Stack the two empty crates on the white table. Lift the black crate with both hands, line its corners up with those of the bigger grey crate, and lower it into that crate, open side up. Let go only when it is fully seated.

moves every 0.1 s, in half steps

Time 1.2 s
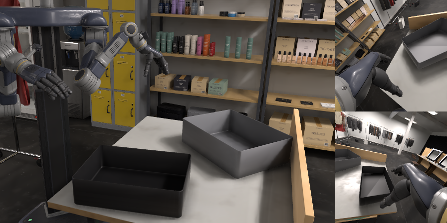C519 R408585523553585507568463437096t515488623i521606624m504606625r487607622l472604602e337613575 L488588632512598482415500447096t515512623i521394624m504394625r487393622l472396602e413591598

R498498501t500501500i500499500m500499500r500499500 L498498501t500499500i500501500m500501500r500501500
R500504500498500501500t500509501i500491501m500491500r500491500l500493504 Lt500491501i500509501m500509500r500509500l500507504
R505512496497498502500t500512501i500487501m500488500r500488500l500491505 Lt500488501i500513501m500512500r500512500l500509505
R510522493495496506500t500515501i500487501m500488500r500488500l501491504 Lt500485501i500514501m500512500r500512500l501509504
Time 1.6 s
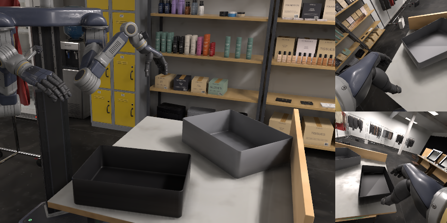C519 R408587523551586507570463438082t515498624i521594625m504596625r488596622l472597606e337613575 L488587632512598482415500447082t515502624i521406625m504404625r488404622l472403606e413591598

R514528489492494509500t500513500i500488500m500488500r500488500l501490504 L500500503t500487500i500512500m500512500r500512500l501510504
R519536486487492510500t500512500i500489500m500488500r500488500l500492502 Lt500488500i500511500m500512500r500512500l500508502
R522544483487490512500t500513500i500490500m500488500r500488500l500487501 Lt500487500i500511500m500512500r500512500l500513501
R524550482485488514500t500512500i500489500m500488500r500488500l500488500 Lt500488500i500512500m500512500r500512500l500512500
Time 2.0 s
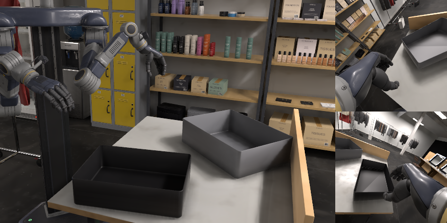C519 R413596518543590502577464447051t515515625i521580626m504581625r488581622l473582609e337613575 L488588632512598482415500447051t515485625i521421626m504419625r488419622l473418609e413591598

R523550480482488513500t500510500i500488500m500488500r500488500l500489500 Lt500490500i500511500m500512500r500512500l500512500
R524550482481488514500t500502500i500497500m500498500r500494500l500495500 Lt500493500i500506500m500505500r500505500l500505500
R526550481481488514500t501518496i500490498m500495499r500495500l500495500 Lt500498500i500503500m500505500r500505500l500504500
R526550481481488514500t500503500i500498500m500496500r500498500 Lt500501500i500502500m500501500l500502500
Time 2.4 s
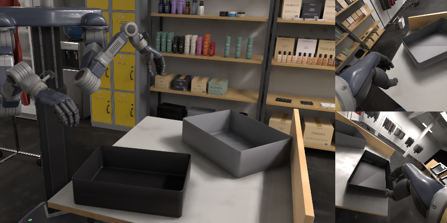C519 R418608513533594493585467460027t515528623i521569625m504573625r488571622l472573609e337613574 L488588632512598482415500447034t515478625i521429626m504428625r488428622l472426609e413591598

R526550481480488513500t501508498i500493499m500496499 Lt500492498i500506499m500504499
R526550481480488513500t502519494i499488497m500492498 Lt500499500i500501500m500501500
R524552479478488511500t500496501i500502500m500500501 Lt501491498i500504499m500503499
R526550478480490510500m500502501 Lt500502500i500497500m500500501
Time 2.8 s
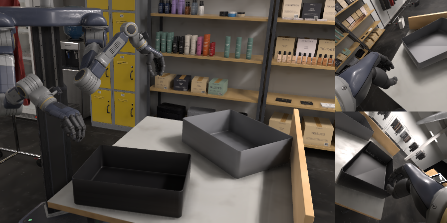C519 R424620508525595481592471473018t516534622i521565624m504568625r488571622l472572609e338611573 L488588632512598482415500447025t516472623i521434625m504431625r488430622l472427609e413591598

R524548479483490510500
R521542482483490508500m500501500 Lt499504501m500499500
R519536486486492505500
R514526489491496504500 Lt500501501
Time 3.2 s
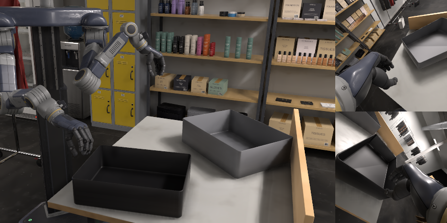C519 R429629503520594472595474482031t515524624i521570625m504570625r488571622l472572609e340610572 L488588632512598482415500447031t515476624i521430625m504430625r488430622l472427609e413591598

R508516494494498502500
R503508498496498501500
hold
R498498501
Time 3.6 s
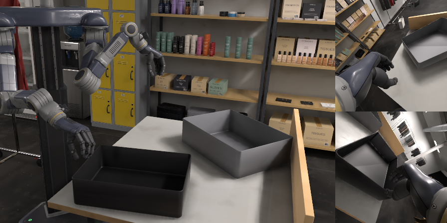C519 R430631502520593470595475484031t515524624i521570625m504570625r488571622l472572609e341609571 L488588632512598482415500447031t515476625i521430625m504430625r488430622l472427609e413591598

hold
hold
hold
hold
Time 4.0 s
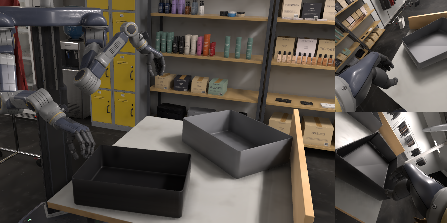C519 R430631502520593470595474484031t515524624i521570625m504570625r488571622l472572609e341609571 L488588632512598482415500447031t515476625i521430625m504430625r488430622l472427609e413591598

R498496504 L495498504
hold
R497498502
hold
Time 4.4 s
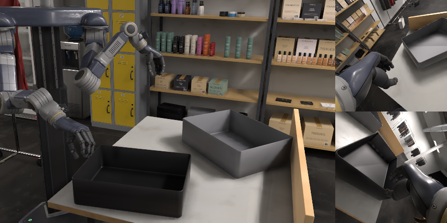C519 R430631502520593470595474484031t515524624i521570625m504570625r488571622l472572609e341609572 L487587633512598482415500447031t515476625i521430625m504430625r488430622l472427609e413591598

hold
R498512501
R498526501
R498536501
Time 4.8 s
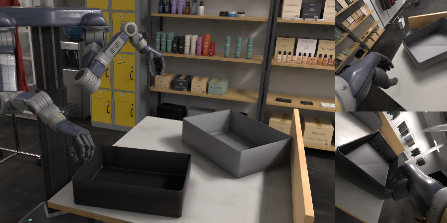C519 R430635502520593470595474484031t515524624i521570625m504570625r488571622l472572609e341610572 L488587633512598482415500447031t515476625i521430625m504430625r488430622l472427609e413591598

R499540498
R500540500
R498536501
R497530502
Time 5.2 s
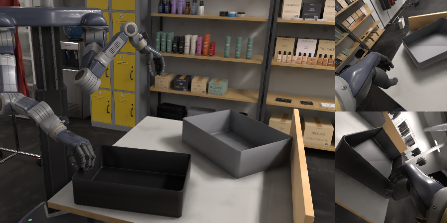C519 R430644502520593470595474484031t515524624i521570625m504570625r488571622l472572609e340611573 L488587633512598482415500447031t515476625i521430625m504430625r488430622l472427609e413591598

R498524504
hold
R498502501
R498498501
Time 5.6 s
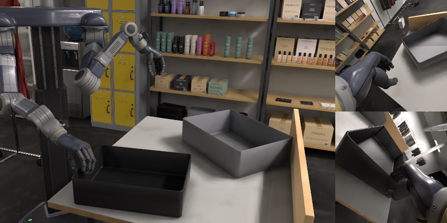C519 R430646502520593470595474484031t515524624i521570625m504570625r488571622l472572609e340611574 L487587633512598482415500447031t515476625i521430625m504430625r488430622l472427609e413591598

Rt500505500i500496500m500495500r500495500l500495500
hold
Rt500505500i500496500m500495500r500495500l500495500
Rt500504500i500496500m500495500r500495500l500495500
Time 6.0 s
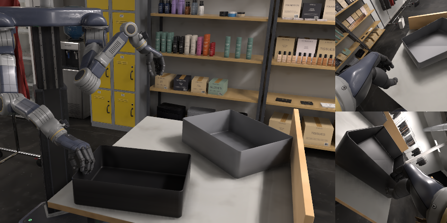C519 R430646502520593470595474484021t515529624i521565625m504564625r488565622l472567609e340611574 L488587633512598482415500447031t515476625i521430625m504430625r488430622l472427609e413591598

Rt500504500i500496500m500495500r500495500l500495500
Rt500504500i500496500m500495500r500494500l500495500
Rt499504500i500496500m500495500r500494500l500495500
Rt499504500i500496500m500495500r500494500l500495500
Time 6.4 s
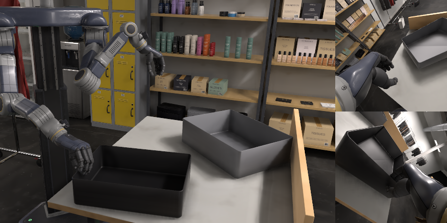C519 R430646502520593470595474484010t515534624i521560625m504558625r488558622l472560609e340611574 L488587633512598482415500447031t515476625i521430625m504430625r488430622l472427609e413591598

Rt500504500i500496500m500495500r500494500l500495500
Rt500505500i500496500m500495500r500494500l501500500
Rt500501500i500495500m500495500r500499499
R497500502502502499500t500500499i500495500
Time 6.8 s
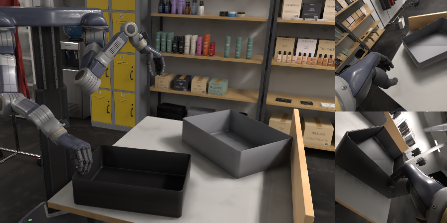C519 R430646502520593470595474484003t515536625i521555625m504553626r487555622l473559609e340611574 L488587633512598482415500447031t515476625i521430625m504430625r488430622l472427609e413591598

Ri500495500m500499499
Rt501511497i500497498m500497498r500498499l500499500
R498498501t503527490i499489495m501492496r501497499
Rt506540479i498482490m501488494r501495498l500498499
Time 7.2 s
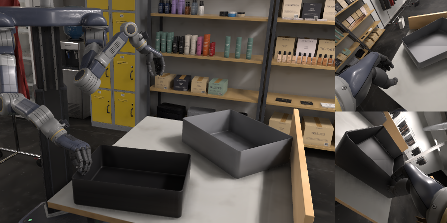C519 R430646502520594471595474483000t515539624i521552625m504553626r488555622l473559609e340611574 L487587633512598482415500447031t515476625i521430625m504430625r488430622l472427609e413591598

R494496505t507542475i498480489m501486492r501493497l500497499 L500498503
R487496512499504498500m501485491
R476496521499508498500i497479489
R463496527500512500500
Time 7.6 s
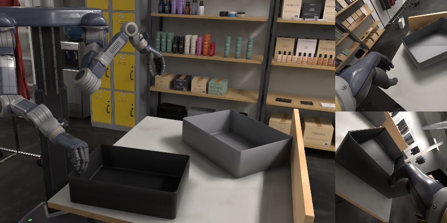C519 R426646505519593470595474480000t515541624i521552625m502553626r487555621l473558609e338614577 L488587633511598482415500447031t515476625i521430625m504430625r488430622l472427609e413591598

R452496536500514500500m503485492
R442496543499516498500
R439498545499516498500
R440498547500516500500i498478488
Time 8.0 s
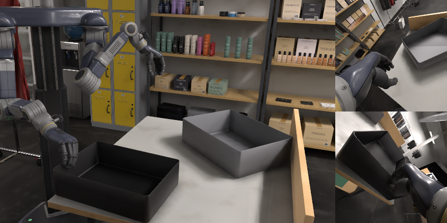C519 R414646514516593468592474469000t515541624i521552625m501552626r487553621l473557609e330622589 L488587633512598482415500447031t515476625i521430625m504430625r488430622l472427609e413591598

R445498543500514500500
R453496535500512500500
R465498526500508500500
R474498519500506500500
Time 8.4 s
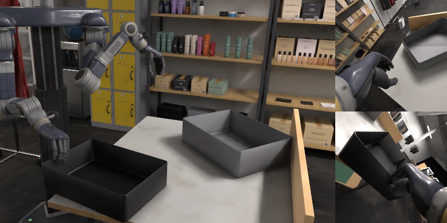C519 R404646521513593467589474463000t515541623i521553625m501552625r487553621l473557609e324626600 L488587633512598482415500447031t515476625i521430625m504430625r488430622l472427609e413591598

R484498512t502522491i499488495m503492496r500498499
Rt499500500i500499500m500499500r500501500
Rt500499500i500501500m499501500r500502500l500502500
Rt500498500i500502500m499503500r500503500l500503500
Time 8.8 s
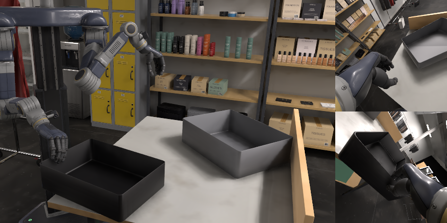C519 R403646522513593467589474462001t515538624i521554626m501553626r487554621l473558609e323627602 L488587633512598482415500447031t515476625i521430625m504430625r488430622l472427609e413591598

R500498503t500498499i500504499m499504499r500504500l500505500
Rt500493500i500508500m500510500r500508500l500508500
Rt500485500i500514500m501516500r499514501l499514501
Rt500488501m501512500r500511501l500510501
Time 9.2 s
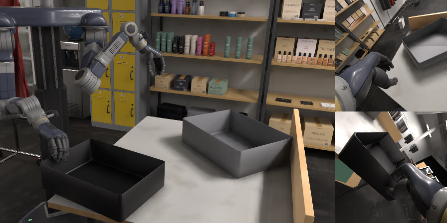C519 R403646522513593467589474462018t515530624i521563625m501563626r487564621l473567609e323627602 L488587633512598482415500447031t515476625i521430625m504430625r488430622l472427609e413591598

Rm502507499r501507500l500505500
Rm502502500
hold
hold
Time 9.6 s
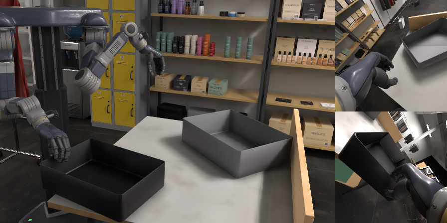C519 R403646522513593467589474462032t515523625i521569625m504570625r488571621l473572609e323627602 L488587633512598482415500447031t515476625i521430625m504430625r488430622l472427609e413591598

hold
hold
R498490501 L508506494
R498482501 L518514484500500497500
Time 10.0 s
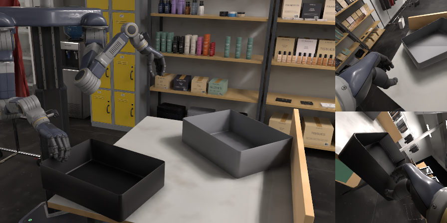C519 R403645522513593467589474462032t515523625i521569625m504570626r488571621l473572609e323627602 L489588632512598482415500447031t515476625i521430625m504430625r488430622l472427609e413591598

R498472501 L531526472501500494500
R498464501 L541534462502500493500
R500460503 L553542453504502492500
R500456503 L561548447504502489500
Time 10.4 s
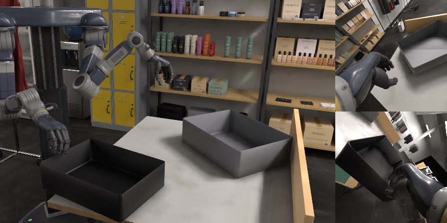C519 R403637522513593467589474462032t515523625i521569625m504570626r488571621l473572609e324626600 L500597622517597484415506448031t515476625i521430625m504430625r488430622l472427609e411598603

R498454504 L563552443503500488500
R495450506 L561554445503500488500
R490444510 L561554445505502486500e503520518
R486438515 L559554446505502486500
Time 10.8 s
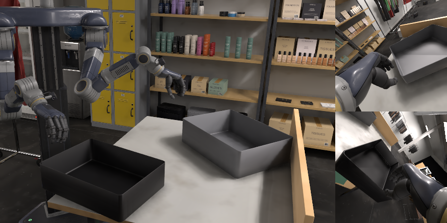C519 R402625524513593466589474462032t515523625i521569625m504570626r488571621l473572609e326625596 L514609609525596488415516449031t515476625i521430625m504430625r488430622l472427609e411604608

R483442518 L558556447503500488500
R482450519 L557558450503500488500
R483464520 L548554457504502489500
R483478520 L538546467503502490500
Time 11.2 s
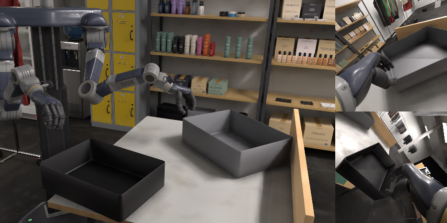C519 R398616528513593466589474462032t515523625i521569625m504570626r488571621l473572609e327625594 L526622599532594490416523450031t515476625i521430625m504430625r488430622l472427609e415607611

R485492516 L526532478
R488502511 L515520486499500496500
hold
R497500502 L500500500
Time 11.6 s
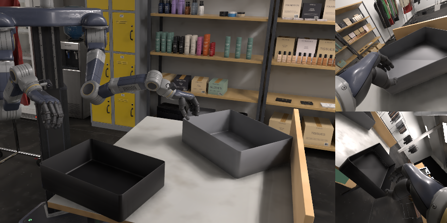C519 R397616530513593467589474462032t515523625i521569625m504570626r488571621l473572609e326625596 L529626596535593490417526450031t515476625i521430625m504430625r488430622l472427609e417608612

hold
hold
L498510501
L497522502
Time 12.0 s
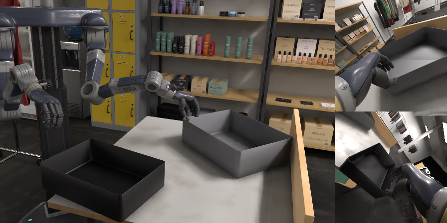C519 R396616530513593467589474462032t515523625i521569625m504570626r488571621l473572609e326625596 L529628596535593490417526450031t515476625i521430625m504430625r488430622l472427609e417608612

L498532504502500499500
L498538501
L498538501
L498534501
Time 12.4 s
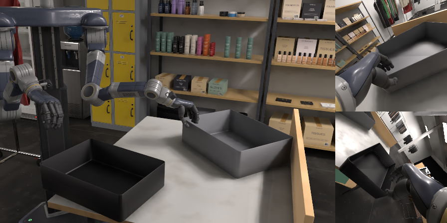C519 R396616530513593467589474462032t515523625i521569625m504570626r488571621l473572609e326625596 L529636596535593491417526450031t515476625i521430625m504430625r488430622l472427609e416611615

L500528503
L498522501e500500500
L498510501
hold
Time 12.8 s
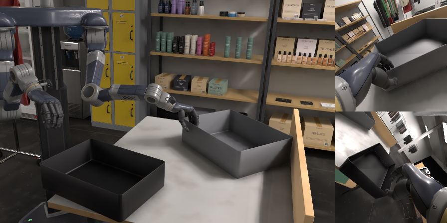C519 R397616530513593467589474462032t515523625i521569625m504570626r488571621l473572609e326625596 L529640596535593491417526450031t515476625i521430625m504430625r488430622l472427609e416612616

hold
Lt500494499i500504500m500504500r500505500l500505500
hold
Lt500495500i500504500m500504500r500505500l500505500
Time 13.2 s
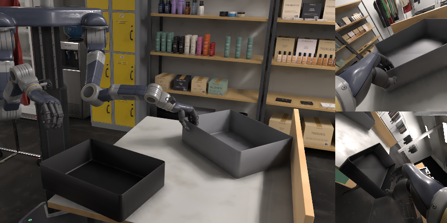C519 R396616530513593467589474462032t515523625i521569625m504570626r488571621l473572609e326625596 L529640596535593491417526450023t515471624i521433625m504434625r488434622l472432609e416612616

Lt500497500i500504500m500504500r500505500l500505500
Lt500497500i500504500m500504500r500505500l500505500
Lt500497500i500505500m500504500r500505500l500505500
Lt500497500i500505500m500504500r500505500l500505500
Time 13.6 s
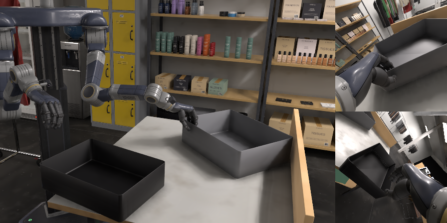C519 R396616530513593467589474462032t515523625i521569625m504570626r488571621l473572609e326625596 L529640596535593491417526450015t515468624i521439625m504438625r488440622l472438609e416612616

Lt500497500i500505500m500504500r500505500l500505500
Lt500496500i500505500m500504500r500506500l500505500
Lt500496500i500505500m500504500r500506500l500505500
Lt500496500i500505500m500504500l500505500
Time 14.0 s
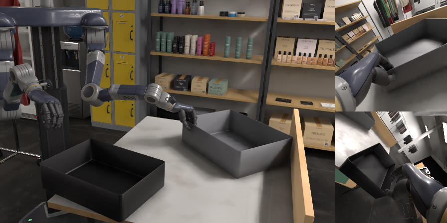C519 R396616530513593467589474462032t515523625i521569625m504570626r488571621l473572609e326625596 L529640596535593491417526450006t515465624i521445626m504444625r487447622l472444609e416612616

Lt500501500i500505500m500505500
Li500504500m500505500
Lt500492497i500504498m500501499r500503500l501503500
Lt502474490i499512494m500504497
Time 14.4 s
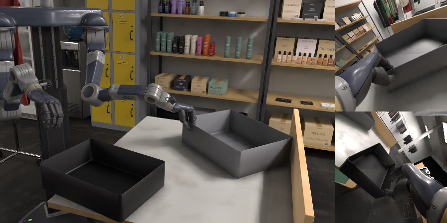C519 R397616530513593467589474462032t515523625i521569625m504570626r488571621l473572609e326625596 L529640596535593491417526450000t515464624i521449625m504448624r487450622l472448610e416612616

Lt505461480i498519489m500507495
L491498502t506458476i498522488m501509495r501508496l501503499
L481496502500498500500i498523487r502509495l501504498
L467496499500496500500l501505498
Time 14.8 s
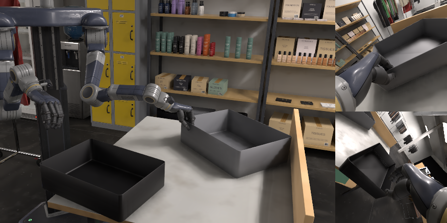C519 R397616530513593467589474462032t515523625i521569625m504570626r488571621l473572609e326625596 L527640595535593491417526450000t516460623i521449625m505449624r487450622l472448609e415612617

L453496497i498524487m500509495
L438496497500494500500l502503499
L426496495500492500500
L421496494500492500500
